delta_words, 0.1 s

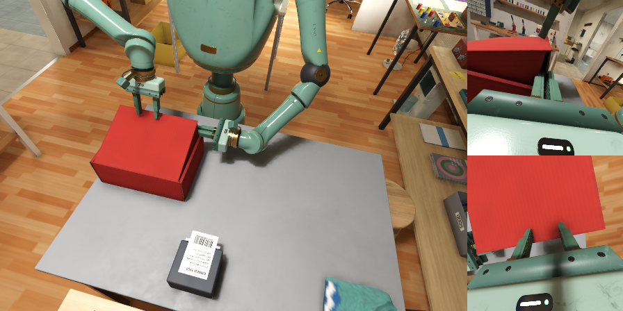R -245 592 631, -6 98 -21, -97 -1 23, 50. L -90 654 621, -98 0 21, 21 -6 98, 7. Base. Camera 784, 5 79 62, 100 -6 0

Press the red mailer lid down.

R down 2 away 1 tipaway 0 L up 1 away 1 tipaway 0 open 11 B500500500
